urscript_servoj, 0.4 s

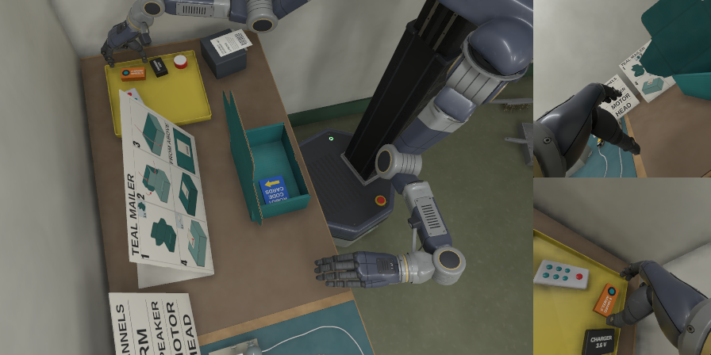R joints 37 50 -15 50 12 -61 -1, 629 -501 78, 0 0 -100, 91 -42 0, 83, tips 15 -2 124, 24 96 126, 7 96 125, -10 40 65, -21 39 59. L joints 15 22 47 87 62 -97 -80, 486 355 140, 55 -34 -76, -66 39 -64, 96, tips 15 12 123, 21 -106 124, 4 -106 125, -13 -107 122, -28 -104 102. Torso joints 593. Base. Camera 781 410 1058, -28 -33 -90, -84 54 6
servoj([0.6452, 0.8705, -0.2665, 0.8676, 0.2112, -1.0708, -0.0092]) # right
rq_move(35) # right
set_thumb([0.015, -0.002, 0.124]) # right
set_index([0.024, 0.096, 0.126]) # right
set_middle([0.007, 0.096, 0.125]) # right
set_ring([-0.010, 0.040, 0.065]) # right
set_little([-0.021, 0.039, 0.059]) # right
servoj([0.2597, 0.3770, 0.8273, 1.5152, 1.0878, -1.6937, -1.3897]) # left
rq_move(0) # left
set_thumb([0.015, 0.012, 0.123]) # left
set_index([0.021, -0.106, 0.124]) # left
set_middle([0.004, -0.106, 0.125]) # left
set_ring([-0.013, -0.107, 0.122]) # left
set_little([-0.028, -0.104, 0.102]) # left
set_torso([0.593])
set_base([0.000, 0.000, 0.0000])

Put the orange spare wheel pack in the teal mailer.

servoj([0.6352, 0.8416, -0.2626, 0.7746, 0.2036, -0.9529, -0.0138]) # right
set_little([-0.021, 0.039, 0.058]) # right
set_base([0.000, 0.000, -0.0002])
